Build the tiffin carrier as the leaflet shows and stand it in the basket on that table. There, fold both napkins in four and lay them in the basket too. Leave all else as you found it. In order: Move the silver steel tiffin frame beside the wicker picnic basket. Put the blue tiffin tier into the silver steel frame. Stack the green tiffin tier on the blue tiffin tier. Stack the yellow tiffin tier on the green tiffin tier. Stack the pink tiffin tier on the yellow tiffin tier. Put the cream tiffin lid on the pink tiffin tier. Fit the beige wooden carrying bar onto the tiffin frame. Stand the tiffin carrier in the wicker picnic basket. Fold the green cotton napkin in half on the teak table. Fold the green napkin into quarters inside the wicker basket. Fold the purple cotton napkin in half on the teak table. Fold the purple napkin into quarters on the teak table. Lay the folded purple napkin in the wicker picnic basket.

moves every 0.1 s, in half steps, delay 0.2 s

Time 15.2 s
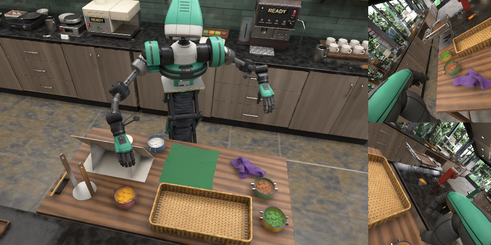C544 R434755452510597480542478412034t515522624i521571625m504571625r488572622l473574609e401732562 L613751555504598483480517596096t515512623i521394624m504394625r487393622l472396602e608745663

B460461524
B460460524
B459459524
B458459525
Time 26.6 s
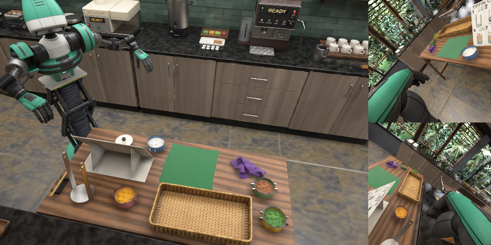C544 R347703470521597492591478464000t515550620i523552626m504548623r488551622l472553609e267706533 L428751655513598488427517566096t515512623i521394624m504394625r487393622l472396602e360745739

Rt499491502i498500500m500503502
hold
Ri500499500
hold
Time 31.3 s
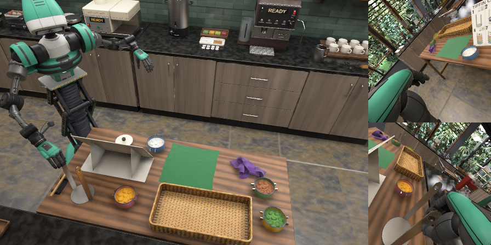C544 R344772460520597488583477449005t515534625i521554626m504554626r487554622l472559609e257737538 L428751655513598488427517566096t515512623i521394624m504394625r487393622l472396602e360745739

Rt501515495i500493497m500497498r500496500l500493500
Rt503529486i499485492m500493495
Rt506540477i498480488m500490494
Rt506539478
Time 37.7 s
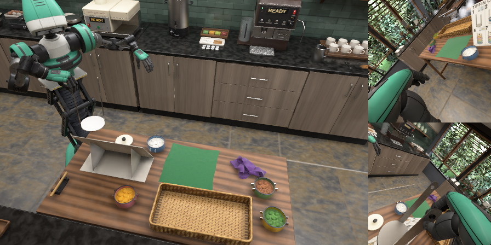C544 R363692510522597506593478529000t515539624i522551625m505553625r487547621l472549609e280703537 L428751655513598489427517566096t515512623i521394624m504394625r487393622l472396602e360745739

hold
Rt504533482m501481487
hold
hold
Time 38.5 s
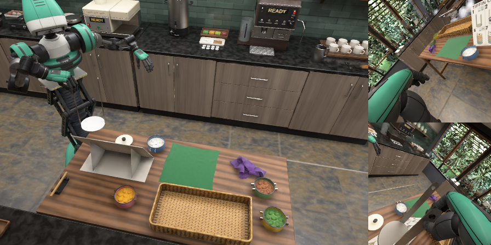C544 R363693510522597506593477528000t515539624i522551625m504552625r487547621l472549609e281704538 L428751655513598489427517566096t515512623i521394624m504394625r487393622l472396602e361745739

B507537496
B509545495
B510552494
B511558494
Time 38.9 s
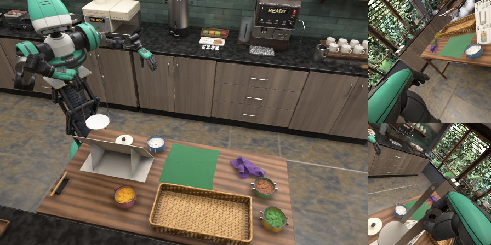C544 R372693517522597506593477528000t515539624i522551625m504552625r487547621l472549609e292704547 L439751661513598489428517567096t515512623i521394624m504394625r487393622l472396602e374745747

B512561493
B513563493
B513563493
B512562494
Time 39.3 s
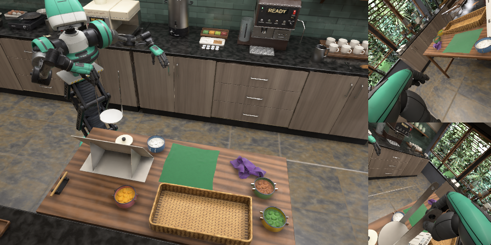C544 R390692531522597505594478526000t515539624i522551625m504552625r487547621l472549609e311704562 L459751673513598488429517568096t515512623i521394624m504394625r487393622l472396602e397745761

B511559494
B510554494
B510548495
B508540496
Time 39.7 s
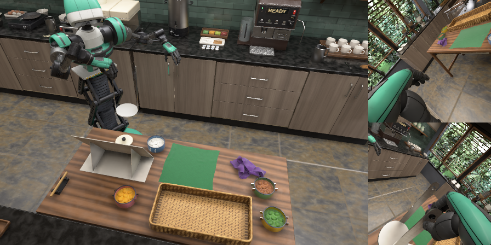C544 R409693544522597505594478524000t515539624i522551625m504552625r487547621l472549609e329704576 L481752686512599488430517570096t515512623i521394624m504394625r487393622l472396602e419745774

B506531497
B504521498
B502512499
B501504499
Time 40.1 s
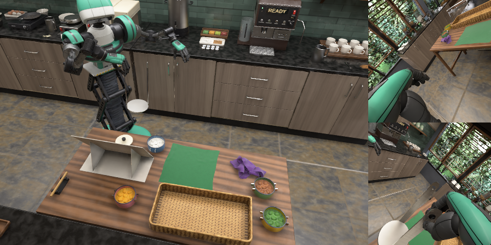C544 R421693553522598505595478523000t515539624i522551625m504552625r487547621l472549609e340704584 L494752693512599488431517570096t515512623i521394624m504394625r487393622l472396602e432745780

B503501499
B506502499
B509504499
B511505498
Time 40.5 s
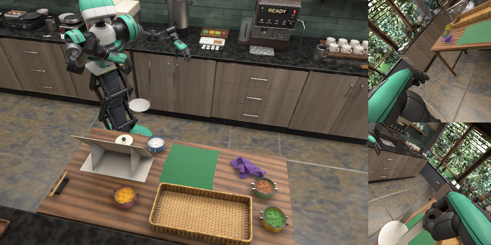C544 R421692553522597505595477523000t515539624i522551625m504552625r487547621l472549609e341704584 L495751693512598488431518571096t515512623i521394624m504394625r487393622l472396602e434745780

B514507498
Rt504533483m502480486 B517508497
B520509497
B522510496
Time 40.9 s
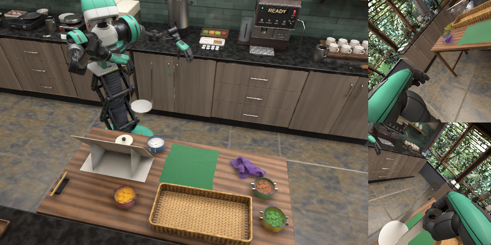C544 R427693550522597504595478522000t515539624i522551625m504552625r487547621l472549609e347704582 L501751691512598488432517571096t515512623i521394624m504394625r487393622l472396602e440745778

B525512496
B528513495
B530514495
B532515495
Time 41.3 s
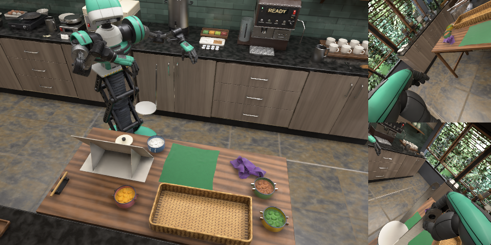C544 R434692546522597504595477521000t516539624i522551625m504552625r487547621l472549609e356704578 L510751685512598488433517572096t515512623i521394624m504394625r487393622l472396602e452745773

B534516495
B536517494
B538518493
B540519493
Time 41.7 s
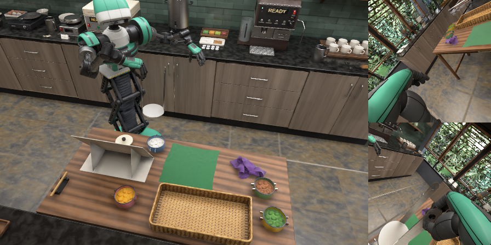C544 R446692539522597504595478520000t516539624i522551625m504552625r487547621l472549609e369704573 L525751677512598487434517573096t515512623i521394624m504394625r487393622l472396602e467745766

B541519493
B542520493
B544520493
R499496502501500498500 B545521493
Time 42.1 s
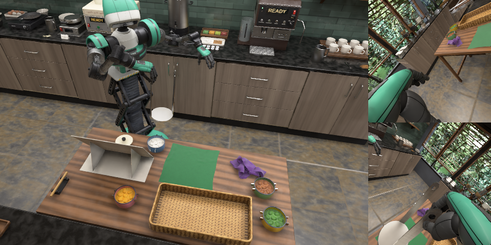C544 R461693531522597503596478518000t516539624i522551625m504552625r487547621l472549609e384704566 L542751667511598487435517574096t515512623i521394624m504394625r487393622l472396602e486745756

B546521493
B546522492
B547522492
B547522492
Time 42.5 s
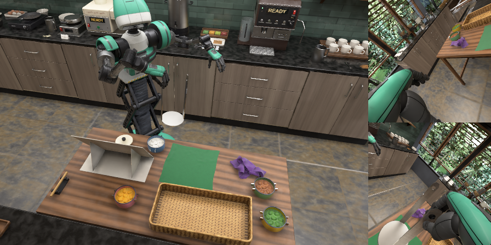C544 R477693521522597503596477516000t516539624i522551625m504552625r487547621l472549609e401704557 L560751655511598487437517575096t515512623i521394624m504394625r487393622l472396602e507745746

B547522493
B547522492
B547522492
B546522492
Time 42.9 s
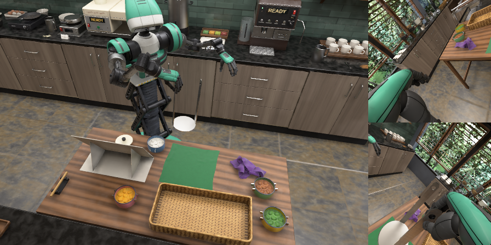C544 R493693510522597503596477514000t516539624i522551625m504552625r487547621l472549609e418704549 L580751643511599487438517577096t515512623i521394624m504394625r487393622l472396602e529745735

B546522493
B545521493
B544521493
B543520493
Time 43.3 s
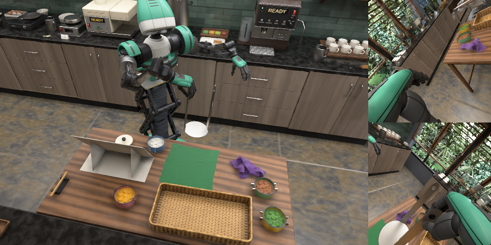C544 R509693500522597502597477511000t516539624i522551625m504552625r487547621l472549609e434704540 L599751630511598486440517578096t515512623i521394624m504394625r487393622l472396602e549745723

B542519493
B540519493
B538519493
B537517494
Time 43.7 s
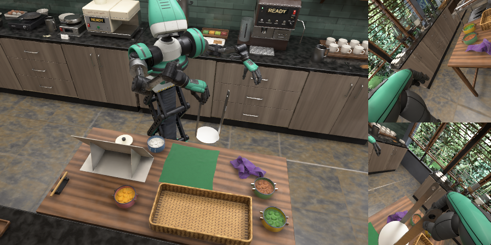C544 R523693489522597502597478509000t516539624i522551625m504552625r487547621l472549609e449704531 L616752618510599486442517579096t515512623i521394624m504394625r487393622l472396602e568745712

B535516495
B533515495
B530515495
B528513495
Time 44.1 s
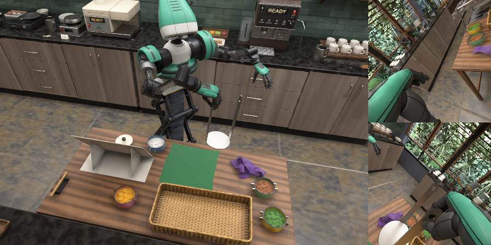C544 R536693481522597502597478508000t516539624i522551625m504552625r487547621l472549609e462704524 L630752608510599486443517580096t515512623i521394624m504394625r487393622l472396602e584745703

Rm502481487 B526512495
B524511496
B521510497
B518508497
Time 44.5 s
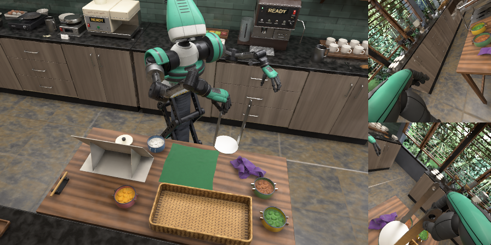C544 R544693474522597501597478506000t516539624i522551625m504552625r487547621l472549609e471704518 L641751599510599486444517581096t515512623i521394624m504394625r487393622l472396602e595745696

B515507497
B512506498
B509505499
B507503499
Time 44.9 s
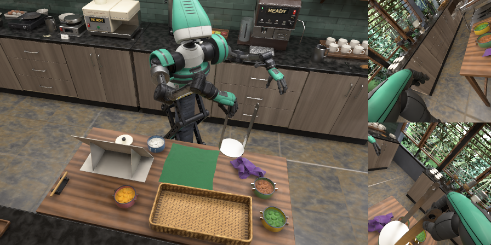C544 R550693469522597501597478505000t516539624i522551625m504552625r487547621l472549609e476704515 L647752594510599486445517582096t515512623i521394624m504394625r487393622l472396602e602745691

B504502499
hold
hold
hold
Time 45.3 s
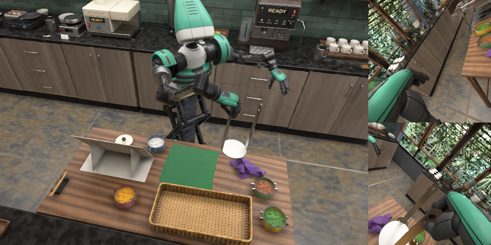C544 R552693468522597501597478505000t516539624i522551625m504552625r487547621l472549609e478704514 L650752592510599486445517582096t515512623i521394624m504394625r487393622l472396602e604745690

R499520502
R503548499
R504576498
R504592498
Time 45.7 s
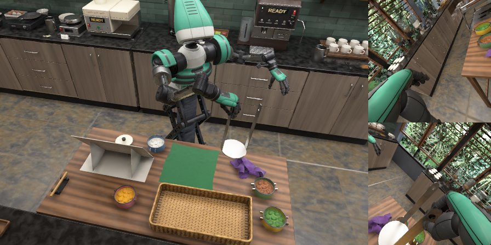C544 R552696468523597501597477505000t516539624i522551625m504552625r487547621l472549609e477708513 L649751593510598486445517582096t515512623i521394624m504394625r487393622l472396602e604745690

R503602499
R503604499
R504602501
R504604501
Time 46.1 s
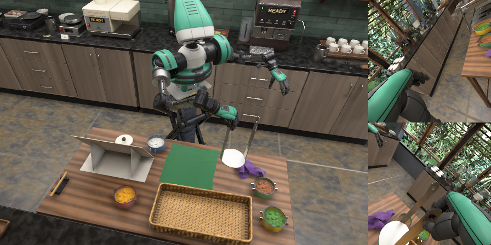C544 R553716467523597501597477505000t516539624i522551625m504552625r487547621l472549609e472722514 L649751592510599486445517582096t515512623i521394624m504394625r487393622l472396602e604745690

R504600501
R503594499
R503574499
R502552501
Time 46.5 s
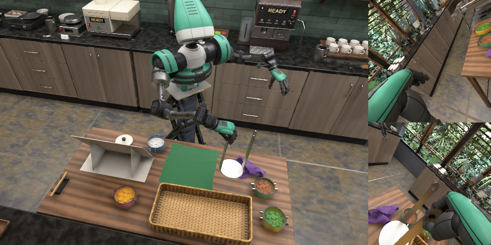C544 R554738467523597501597477506000t516539624i522551625m504552625r487547621l472549609e469733518 L649751593510598486445517582096t515512623i521394624m504394625r487393622l472396602e604745690

R502524501
hold
hold
hold
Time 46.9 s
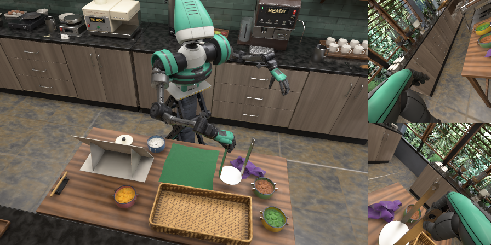C544 R555748467523597501597477506000t516539624i522551625m504552625r487547621l472549609e468737519 L649751593510598486445517582096t515512623i521394624m504394625r487393622l472396602e604745690

R499518494e498498496
R501542488
R501564491
R501570498
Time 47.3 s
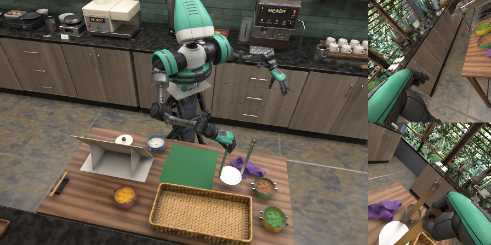C544 R555750466522597501597478506000t516539624i522551625m504552625r487547621l472549609e468737519 L649751593510598486445517582096t515512623i521394624m504394625r487393622l472396602e604745690

R499566502
R499554502
R499538502
R499526502
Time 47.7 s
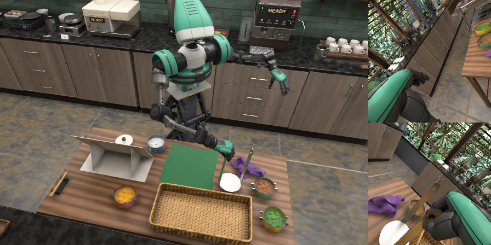C544 R555765465523597502597477506000t516539624i522551625m504552625r487547621l472549609e468742522 L649751593510599486445517582096t515512623i521394624m504394625r487393622l472396602e604745690

R499518502
R499516502
R499508502
Rt502533483i497476487
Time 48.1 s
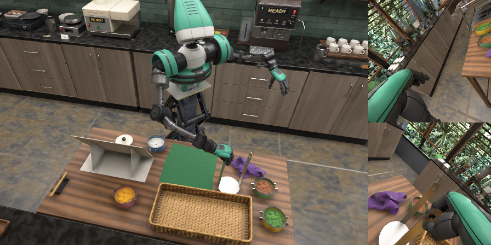C544 R555771465523597501597477506000t516539624i522551625m504552625r487547621l472549609e468744523 L649751593510598486445517582096t515512623i521394624m504394625r487393622l472396602e604745690

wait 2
R500502500499500502500t501517493i498487494m501490494
Rt501500500i501500500m500499500
Rt500499500i501501500m500501500r500501500l500501500
Rt500499500i502502500m500502500r500502500l500502500
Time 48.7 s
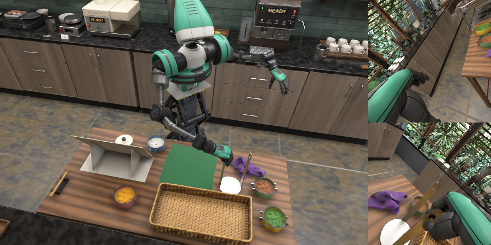C544 R555772465523597501597477506000t515539624i520551625m503552625r487547621l472549609e468744523 L649751593510598486445517582096t515512623i521394624m504394625r487393622l472396602e604745690

Rt500499499m500502499r500503500l500503500
Rt500499500i500503500m500503500r500504500l500504500
Rt500493500i500510500m500509500r500511500l500510500
Rt499486500i500515500m500514501r500515500l499518500
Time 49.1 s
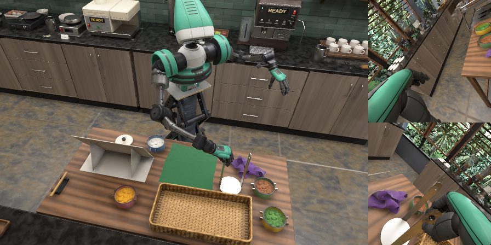C544 R555772465523597501597477506003t516535624i522553625m503554625r487550621l472551609e468744523 L649751593510598486445517582096t515512623i521394624m504394625r487393622l472396602e604745690

Rt499482499i499516500m501514500r500517500l500519500
Rm501511500
Rt500497500r500509500l501507500
Rt500503501
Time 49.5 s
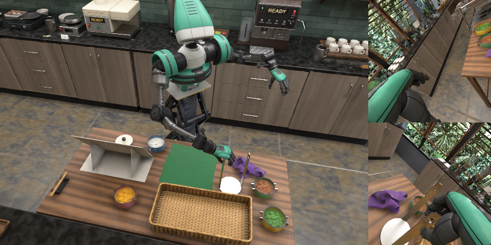C544 R555772465523597501597477506034t515520624i521569625m504568625r487566621l472570610e468744523 L649751593510598486445517582096t515512623i521394624m504394625r487393622l472396602e604745690

hold
hold
hold
Rt500501500
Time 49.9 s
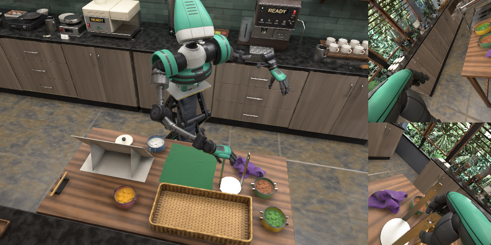C544 R555772465523597501597477506037t515521625i521572625m504573625r487573621l473575610e468744523 L649751593510598486445517582096t515512623i521394624m504394625r487393622l472396602e604745690

R501500498
hold
hold
hold
R500484500 L478510493500508500500t500495501i500505501m500506500r500506500l500504502
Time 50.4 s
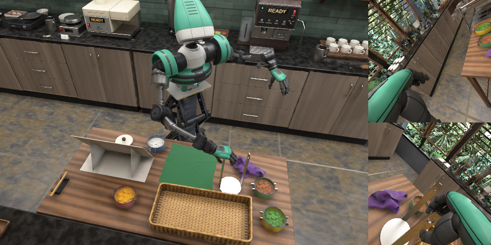C544 R555772465523597501597477506036t515521625i521572625m504573625r487573621l473575610e468744523 L649751593510598486445517582096t515512623i521394624m504394625r487393622l472396602e604745690

R498470499 L455522484497520501500t500489501i500511501m500511500r500511500l500508504
R498456499 L432534475496530502500t500489501i500512501m500512500r500512500l500508504
R499452502 L418540471496536502500t500488500i500512500m500512500r500512500
R500446500 L409544467496538502500t500488500i500511500m500512500r500512500l500506503
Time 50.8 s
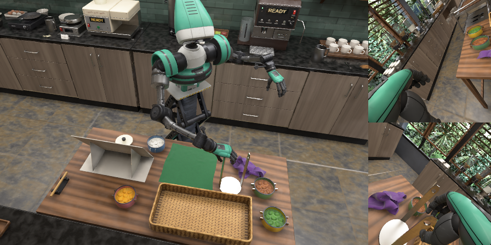C544 R555767465523597501597477506036t515521625i521572625m504573625r487573621l473575610e468742522 L641755590507598483455518588083t515502624i521405626m504404625r488403622l472402606e601748691

R497448501 L407546466494538501500t500488500i500511500m500512500r500512500l501509503
R487454501502504501500 L407546466494540501500t500487500i500511500m500512500r500512500l501514502
R472464505502510501500 L409546467495540504500t500489500i500512500m500512500r500512500l500514501
R453476509500520500500 L407546466495540504500t500490500i500512500m500512500r500512500l500511500
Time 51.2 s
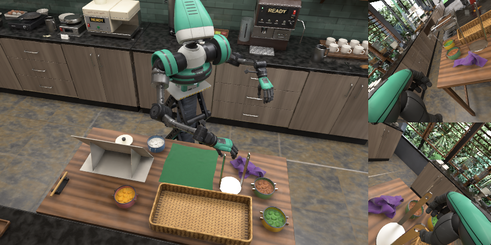C544 R554756465522597501597478505036t515521625i521572625m504573625r487573621l473575610e467739520 L622765582501598479481521596055t515488624i521419626m504418625r488418622l473413609e596750692

R435488514500526500500 L408546464496540502500t500491500i500505500m500505500r500505500l500510500
R427494515502530501500 L407544466494540501500t500496500i500505500m500505500r500505500l500505500
R426496517503530502500 L409546467493540503500t500497500m500503500r500503500l500504500
R428496516502530504500 L410546465495540504500m500501500l500502500
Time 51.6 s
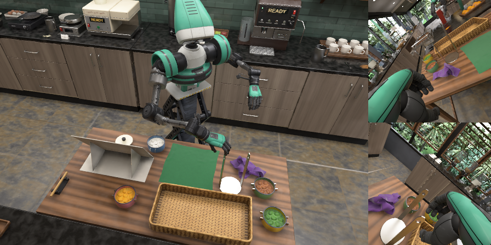C544 R542753468522598497597478488036t515521625i521572625m504573625r487573621l473575610e452743523 L602774575493597477509524597033t515477624i521429626m504428625r488428622l473427609e598751691

R428496516501530503500e412490530 L411546464496540502500t501488497i500507498m500503499
R428496516501530503500 L411546464494540501500t500499500i500502500m500501500
R427496515502530501500 L410546465493540503500t500492498i500504499m500503499
R427496515502530501500 L408548464495540504500t499504501i500497501m500500501
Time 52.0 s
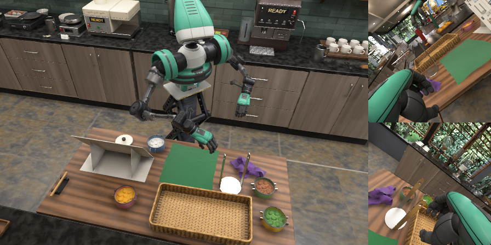C544 R527753472520598493592479467036t515521625i521572625m504573625r487573621l473575610e434741530 L583784568485596476536528589022t516470623i521435625m504432625r488431622l473429609e601754683

R427496515501530503500 L409546463496540502500
R428496516501530503500 L411546464494540501500e478550432
R430496518501528503500 L411546464494540501500
R430496518503528502500 L409546463495538504500
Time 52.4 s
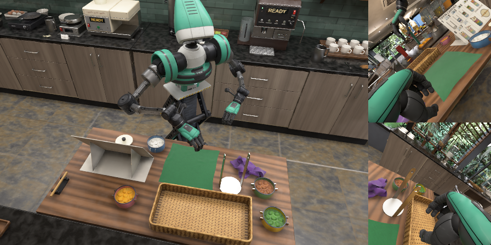C544 R512752475517598489582480447036t515521625i521572625m504573625r487573621l473575610e418735539 L563794561477595478560531574026t515474624i521432626m504432626r488431622l473429609e599763670

R428498516503530502500 L409546463496538502500
R427498515503530502500 L408546464496540502500
R427498515502530504500 L409544463494540501500
R433498513502526504500 L411544464494538501500
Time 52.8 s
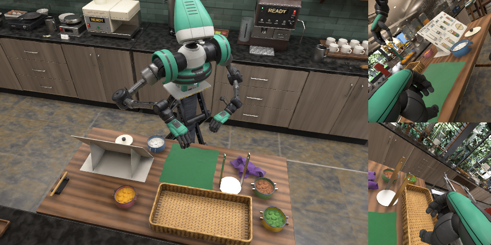C544 R497751478514598487570481431036t515521625i521572625m504573625r487573621l473575610e411738550 L543803553470594483577534553027t515474624i521432626m504432626r488431622l473429609e593771654

R443500512502522504500 L419542466494534501500
R457500510501518503500 L436532473496528502500
R468500507501514503500 L455522481496520502500
R483500503 L477510491499510502500
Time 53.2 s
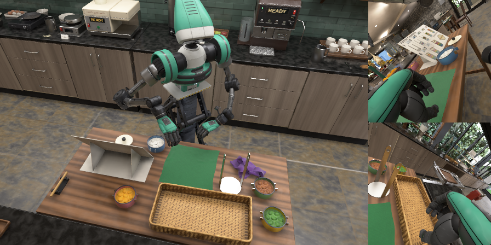C544 R485751481511598485557482420036t515521625i521572625m504573625r487573621l473575610e410745559 L526812547465593488588537531027t515474624i521432626m504432626r488431622l473429609e586774637

R494500501502502501500 L492502497
L500498500500500500500
hold
hold
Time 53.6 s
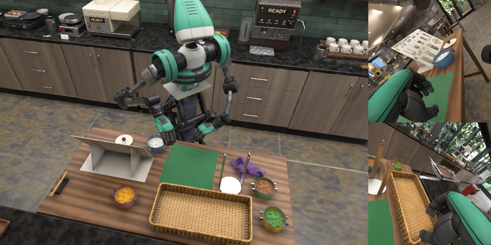C544 R483751481510598486555483418036t515521625i521572625m504573625r487573621l473575610e410746560 L523813546464593489589538526027t515474624i521432626m504432626r488431622l473429609e584774634

hold
B500499497
B501497487
L500500500 B501494472
B501492458
B501489446
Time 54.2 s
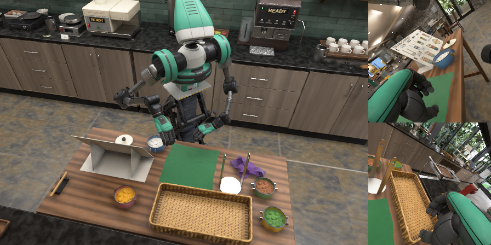C544 R479751482509599485553483417036t515521625i521572625m504573625r487573621l473575610e406746563 L520813545464593490589538524027t515474624i521432626m504432626r488431622l473429609e584774631

B501486436
B501484428
B501484424
B501484424
